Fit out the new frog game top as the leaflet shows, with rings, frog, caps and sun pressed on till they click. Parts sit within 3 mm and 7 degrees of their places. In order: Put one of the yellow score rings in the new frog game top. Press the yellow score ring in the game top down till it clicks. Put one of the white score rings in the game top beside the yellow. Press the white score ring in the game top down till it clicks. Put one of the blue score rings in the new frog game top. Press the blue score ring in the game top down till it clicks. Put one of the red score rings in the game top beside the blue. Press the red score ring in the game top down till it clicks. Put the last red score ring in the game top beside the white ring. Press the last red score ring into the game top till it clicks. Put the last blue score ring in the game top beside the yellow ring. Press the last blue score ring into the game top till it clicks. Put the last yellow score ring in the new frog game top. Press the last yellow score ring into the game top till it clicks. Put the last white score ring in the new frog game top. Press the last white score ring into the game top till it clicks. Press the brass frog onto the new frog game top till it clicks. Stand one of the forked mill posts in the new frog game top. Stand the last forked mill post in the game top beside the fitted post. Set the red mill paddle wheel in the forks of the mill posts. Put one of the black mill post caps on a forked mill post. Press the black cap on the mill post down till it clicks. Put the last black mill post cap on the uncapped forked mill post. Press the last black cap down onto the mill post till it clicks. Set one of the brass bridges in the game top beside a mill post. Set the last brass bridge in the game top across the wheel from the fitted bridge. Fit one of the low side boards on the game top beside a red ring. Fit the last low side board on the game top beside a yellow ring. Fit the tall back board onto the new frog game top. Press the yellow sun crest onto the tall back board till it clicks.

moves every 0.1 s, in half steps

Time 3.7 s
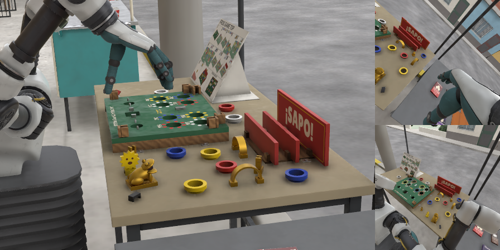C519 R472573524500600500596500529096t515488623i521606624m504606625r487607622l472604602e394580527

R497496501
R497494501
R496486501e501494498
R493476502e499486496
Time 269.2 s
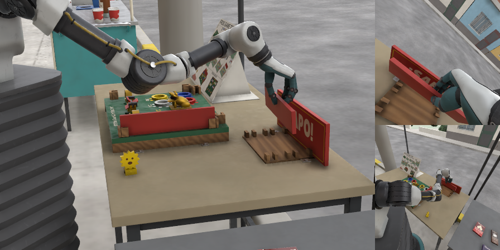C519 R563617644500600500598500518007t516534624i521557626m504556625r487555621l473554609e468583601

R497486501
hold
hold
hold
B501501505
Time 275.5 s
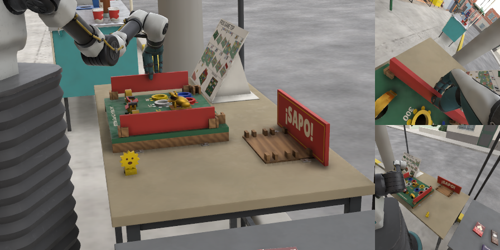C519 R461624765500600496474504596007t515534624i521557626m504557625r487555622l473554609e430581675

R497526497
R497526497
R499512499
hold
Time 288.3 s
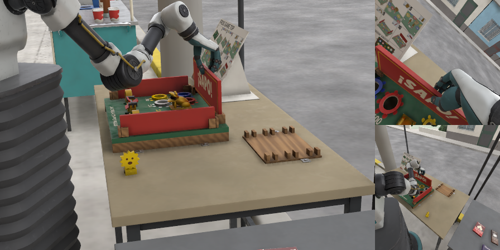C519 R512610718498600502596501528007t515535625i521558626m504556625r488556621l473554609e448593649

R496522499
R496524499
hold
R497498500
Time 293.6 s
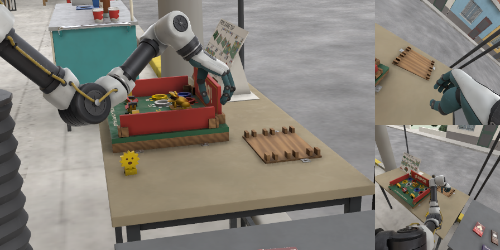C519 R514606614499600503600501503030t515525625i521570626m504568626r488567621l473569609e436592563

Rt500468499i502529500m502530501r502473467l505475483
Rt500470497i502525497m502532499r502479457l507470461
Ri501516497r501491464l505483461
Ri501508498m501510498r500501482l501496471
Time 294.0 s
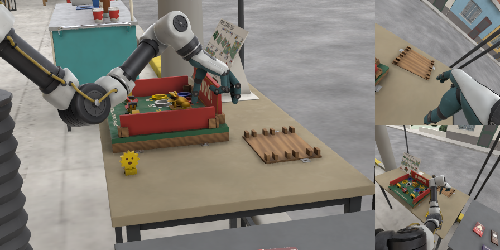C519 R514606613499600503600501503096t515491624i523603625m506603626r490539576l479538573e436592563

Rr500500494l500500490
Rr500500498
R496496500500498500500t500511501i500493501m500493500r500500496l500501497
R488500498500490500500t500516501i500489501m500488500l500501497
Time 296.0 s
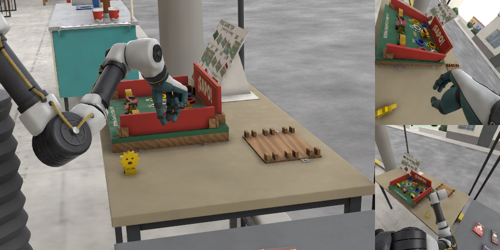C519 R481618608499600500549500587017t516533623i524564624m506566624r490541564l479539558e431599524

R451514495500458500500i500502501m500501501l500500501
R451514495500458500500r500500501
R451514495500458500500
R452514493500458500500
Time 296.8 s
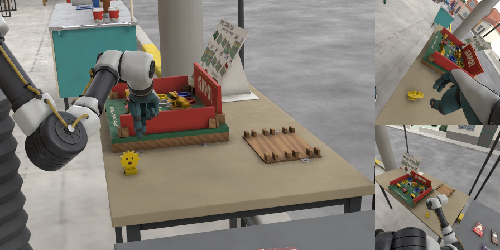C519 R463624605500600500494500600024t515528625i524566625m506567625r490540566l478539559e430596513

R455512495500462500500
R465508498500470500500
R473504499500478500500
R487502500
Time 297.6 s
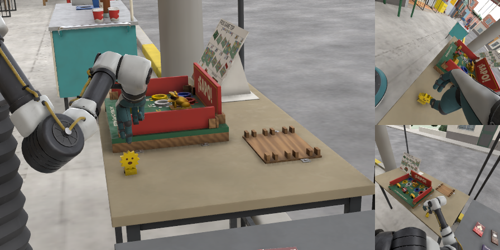C519 R455627604500600500472500596024t515528625i524566625m506567625r490540566l478539559e429597514

R497498501
hold
R497502501
R498520504500498500500
R498540504
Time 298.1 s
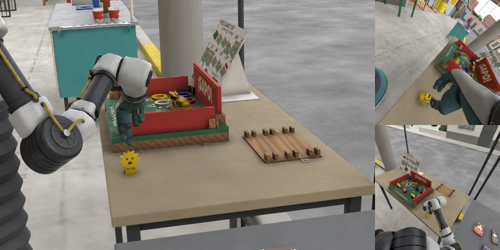C519 R455630605500600500471500596024t515528625i524566625m506567625r490540566l478539559e428598514

R498552504
R498552504498500499500t500502500i500499500
R499548502t500501500m500498500
R499538502t500506500i500495500m500495500
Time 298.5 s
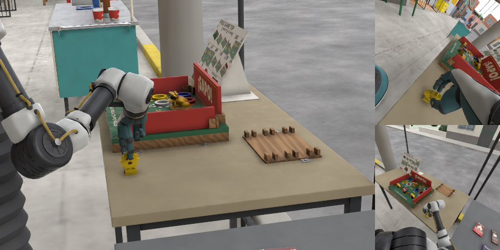C519 R455640605500600500471500596021t515529625i524565625m506566625r490540566l478539559e422602517

R499522502i500495500m500495500
R499510502t500506500i500495500m500495500
Rt500505500i500495500m500495500
Rt500505500i500495500m500495500
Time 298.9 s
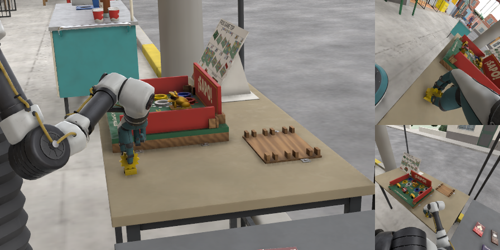C519 R455642605500600500471500596008t516536625i524559626m506559625r490540566l478539559e420603518

Rt499505500i500494500m500495500
Rt500503499i500498500m500499500
Rt501511496i499496498m500496498r500500498l501500499
Rt502519493i498493497m499493496r500500497l501500497
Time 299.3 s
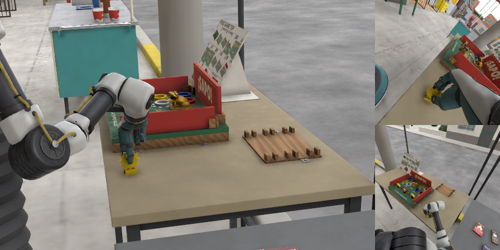C519 R455642605500600500471500596006t515537625i524557626m507558626r490540565l479539559e420603518

Rt502521491i498491496m499491495r500500497
Rt502520492i498490496m499491495r500500497l501500497
Rt502520492i498489496m500490495r500500497
R499498502r500500497l501501498
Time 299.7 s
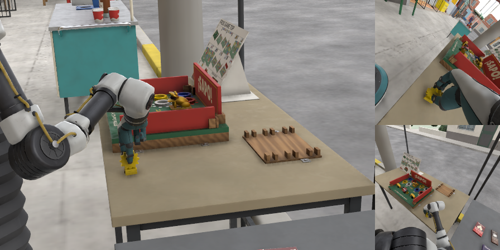C519 R455642605500600500471500596005t515538624i523558626m507558625r490540561l479539555e420603518

Rr500500497l500500498
hold
Rr500501497l500500498
hold
hold
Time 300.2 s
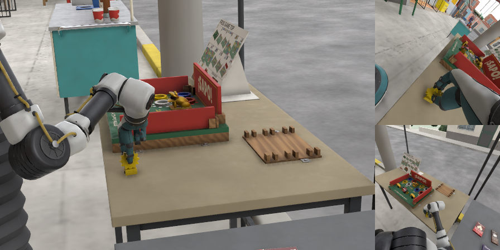C519 R455643605500600500471500596005t515538624i523557626m507557625r490541558l479540553e420603518

R499480502r500501499l500501499
R499454502
R499420502
R497394501r499501499l500501499
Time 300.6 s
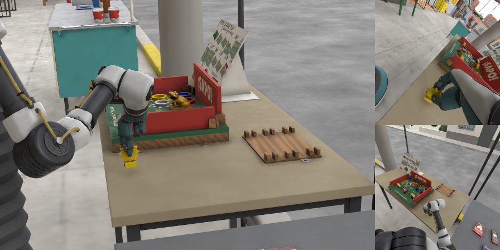C519 R455635605500600500471500596005t515538624i523557626m507557625r490542557l478540552e424601517

R496380503
R497376501
R497394501
R497420501
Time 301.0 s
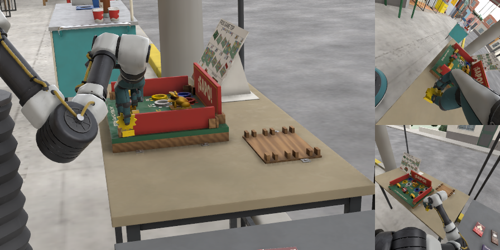C519 R455613605501600500471500596005t515538624i523557626m507557625r490542556l478541551e438590512

R496452503
R498474504
hold
hold
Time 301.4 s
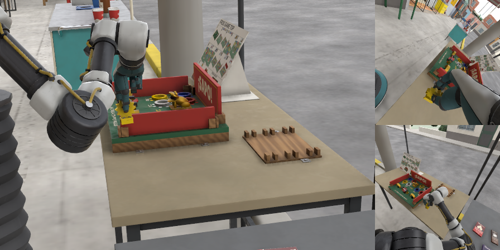C519 R455606605500600500471500596005t515538624i523557626m507557625r490542556l478541551e442586512

hold
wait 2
B502501500
B509502500
B518505500
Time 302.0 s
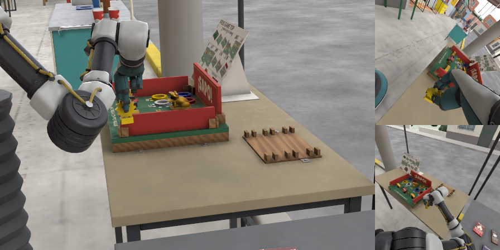C519 R455606605500600500471500596005t515538624i523557626m507557625r490542556l478541551e443586513

B527507500
B534510500
B540512500
B545513499
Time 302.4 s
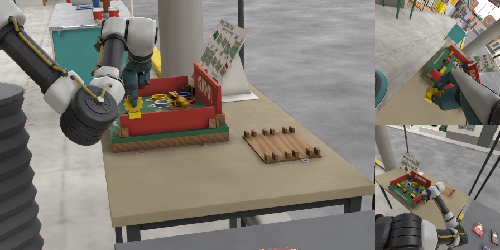C519 R460606619500600500471500596005t515538624i523557626m507557625r490542556l478541551e447587528

B547513499
B548513500
B548514500
B546513500
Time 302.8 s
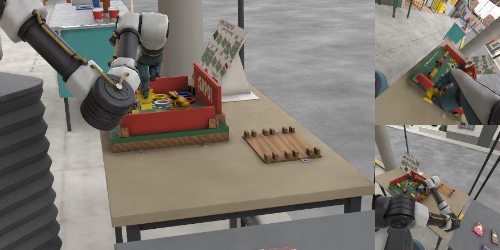C519 R467606639500600500471500596005t515538624i523557626m507557625r490542556l478541551e454586546

B542512500
B536510500
B530508500
B522506500
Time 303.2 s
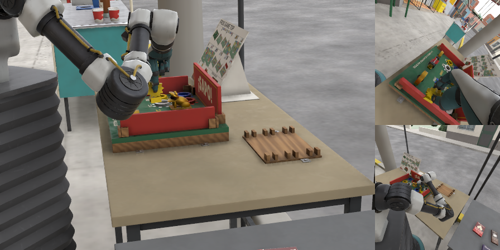C519 R472606655500600499471500596005t515538624i523557626m507557625r490542556l478541551e459585561

Rt503520493r500501500 B512504500
hold
hold
hold
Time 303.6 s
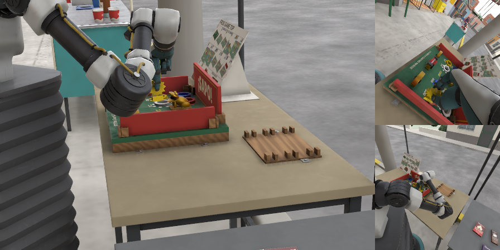C519 R473606658500600500471500596005t516538625i523557626m507557625r490543556l478541551e460585564

hold
hold
hold
hold
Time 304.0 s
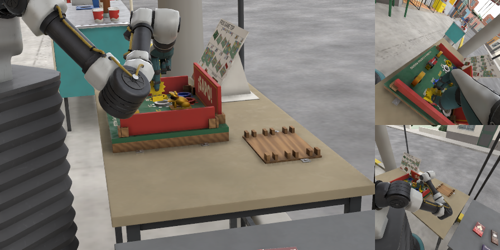C519 R473606658500600500471500596005t516538625i523558626m507557625r490543556l478541551e460586565

hold
hold
R504494513500510500500
R513492527500520500500
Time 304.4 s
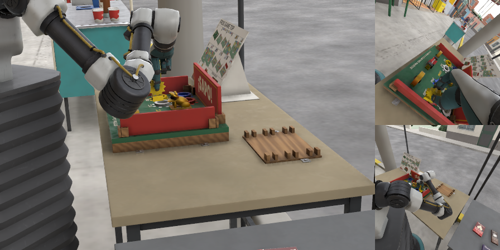C519 R473606658500600500473500596005t516538625i523557626m507557625r490543556l478541551e459587566

R523488543500532500500
R530486551500538500500
R533484558500542500500
R533482558499544497500
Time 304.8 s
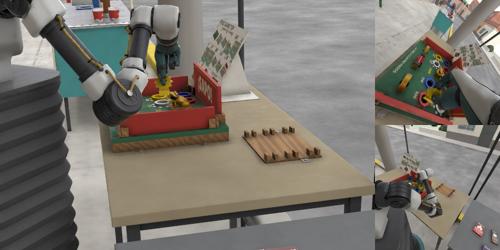C519 R479604667499600500496500600005t516538625i523558626m507557625r490543556l478541551e452597583

R532482555499544497500
R532482555499544497500
R532484555500544500500
R532484555500544500500
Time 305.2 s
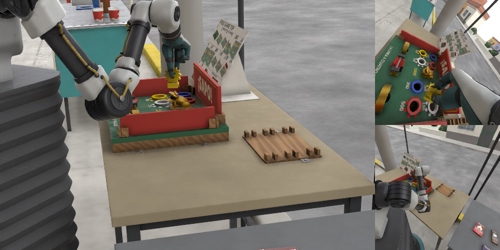C519 R486601678499600500526500597005t516538625i523558626m507557625r490543556l478541551e443602606

R532484555499544497500
R532482555499544497500
R532482555499544497500
R533482553499544497500
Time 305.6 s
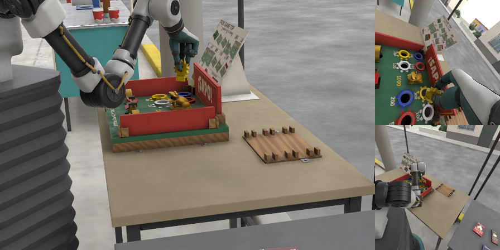C519 R493599689499600500553501585005t516538625i523558626m507557625r490543556l478541551e437599624

R532482555501544498500
R533482553501544498500
R533482553501544498500
R533482553499544497500
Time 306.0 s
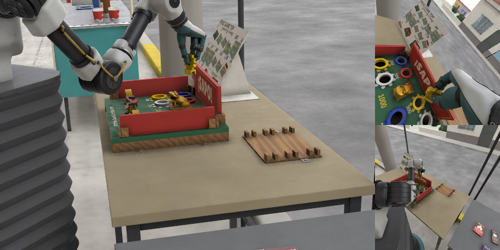C519 R500596700499600500575501566005t516538625i523558626m507557625r490543556l478541551e435592638

R530482554499544497500
R532482555501544498500
R532484555501544498500
R531488552501542498500
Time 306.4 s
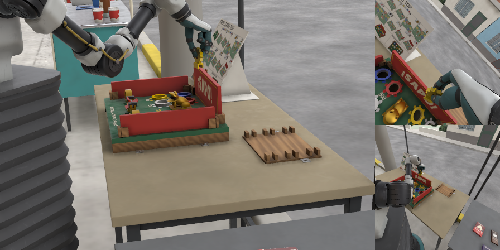C519 R507593711499600500591501540005t516538625i523558626m507557625r490543556l478541551e436581649

R525498547501538498500
R521506538500532500500
R512520524500520500500
R505526512
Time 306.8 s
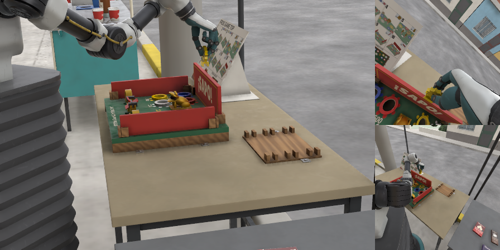C519 R511595719499600500598501520005t516538625i523558626m507557625r490543556l478541551e438571655

R499524502501502498500
R496510498
hold
hold
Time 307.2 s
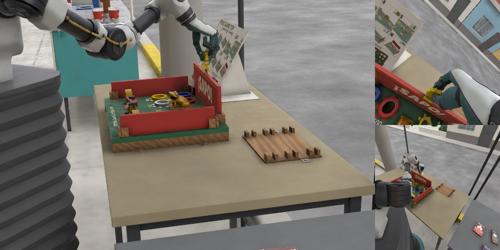C519 R512599719500600500598500519005t516538625i523558626m507557625r490543556l478541551e438572655

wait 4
R496496498
hold
R496496498
R496496498
hold
hold
R496502498501498494500
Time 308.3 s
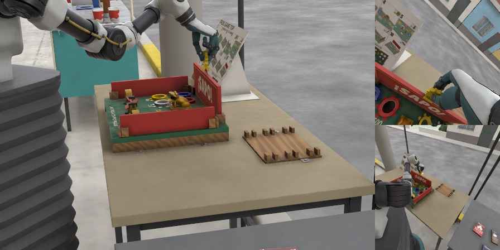C519 R512599719500600500598500519005t516538625i523558626m507557625r490543556l478541551e438572655

R495506497501496489500
R495506497
R496500498501498494500
R498506499501500498500
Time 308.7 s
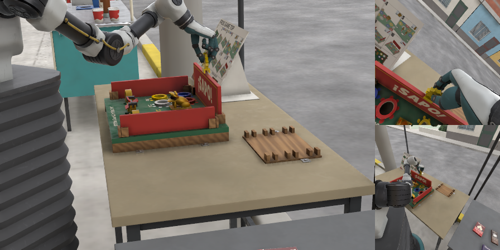C519 R511600718505600501598495521005t516538625i523558626m507557625r490543556l478541551e436576653

R496516498
R498514499
R498506499
R498500499
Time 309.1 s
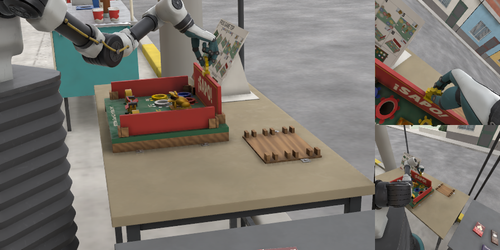C519 R512603718505600501598495521005t516538625i523558626m507557625r490543556l478541551e436577653

R496498498
hold
hold
hold
R495510497t503530485i497484493m498485492
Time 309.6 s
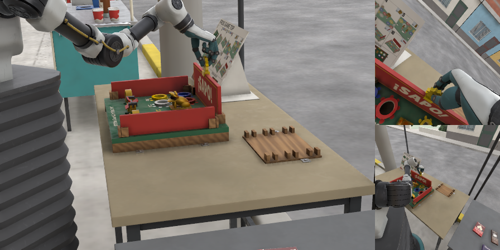C519 R512603718505600501598495521005t516538625i523558626m507557625r490543556l478541551e436577653

R493524496t505539478i496479490m498480489
R491536495t505539477
R492544494
R494544495t505539477m500480489
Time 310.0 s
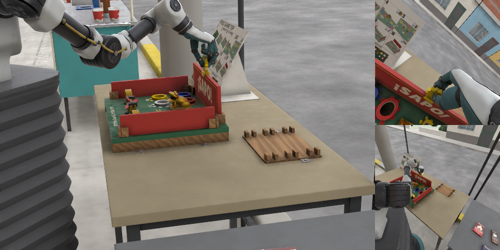C519 R511604718507600503598493520003t516539624i525557625m504557625r490543556l478541551e435578652

hold
hold
R496544495
hold
R495532497
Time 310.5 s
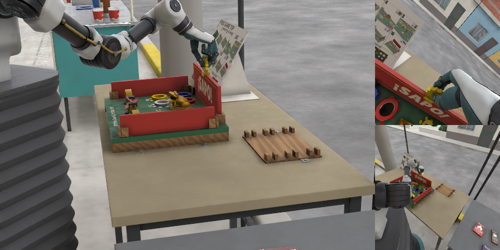C519 R511604718507600503598492520003t516539624i525558625m507557625r490543556l478541551e435578652

R498510499
R501500503t502521491i497489496m499490495
R501498503t500501500i500499500m500499500
R497484501t500498500i500502500m500502500
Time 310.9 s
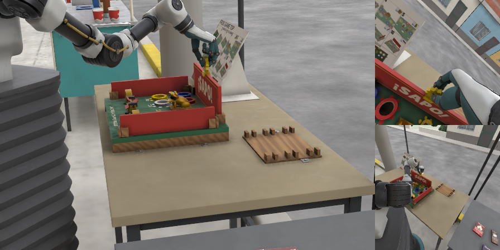C519 R512604718505600501598495520005t516538624i525558626m508558625r490543556l478541551e436577653

R494458499t500497500i500504500m500504500
R490432497t500490499i500510499m500510499r500499502l500499501
R483418493t499476499i499521499m499521500r500500504l501498505
R468418483t499475500i499522500m499522500r500499504l500499504
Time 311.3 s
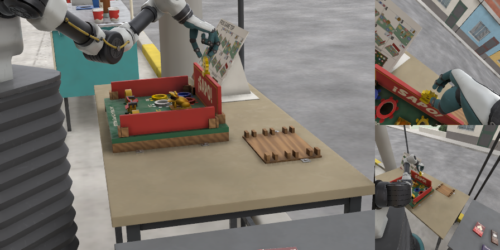C519 R511594718505600501598495520028t516526624i525569625m507569625r490542558l478540552e436574654

R449414471498500504500t499483500l500499503
R434412463r500497504l500500502
R425410458499500506500r500498505
R432424462499500506500l501500502
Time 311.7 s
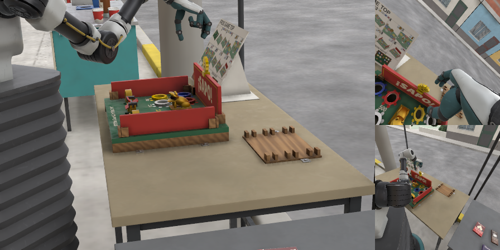C519 R500578712503600501598497521060t515509624i524584625m507584625r490540563l478539556e431574657

R446440470
R465470482498500504500r500500501l501500502
R482496491
R492512498l500500502
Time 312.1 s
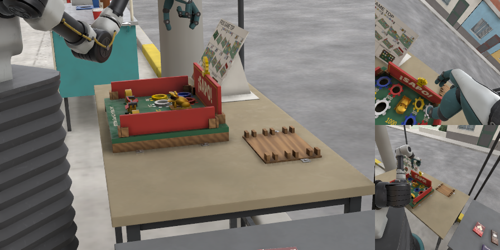C519 R492571707500600501598500520060t515509624i524584625m507584625r490540566l479539558e427574658

R497510501
R497504501
hold
hold
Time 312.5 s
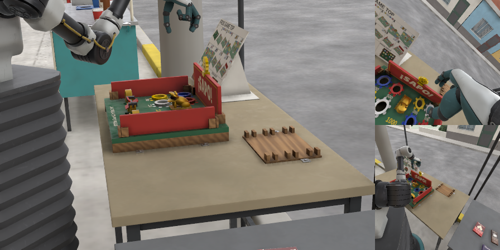C519 R492573708500600500598500520060t515509624i524584625m507584625r490540566l478539560e427575658

hold
hold
hold
hold
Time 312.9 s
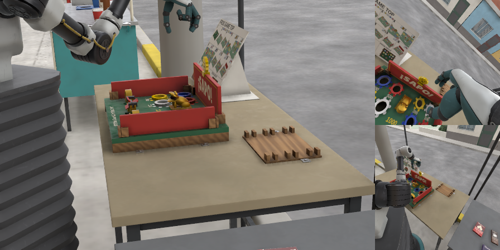C519 R492573708500600500598500520060t515509624i524584625m507584625r490540566l478539560e427575658

hold
hold
hold
hold
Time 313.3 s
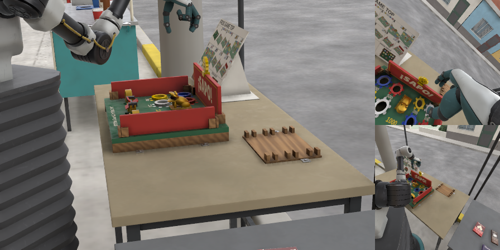C519 R492573708500600500598500520060t515509624i524584625m507584625r490540566l478539560e427575658

done
